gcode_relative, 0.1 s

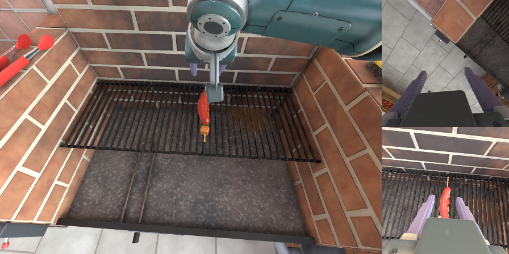R 372 -288 182, 41 -40 -82, -71 -71 0, 45. L 397 295 329, 0 0 -100, 0 -100 0, 80. Camera 153 -47 427, 41 -36 -83, -66 -75 0

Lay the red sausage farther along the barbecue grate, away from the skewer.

T1 G91 G1 X0.1 Y-0.2 Z-9.3
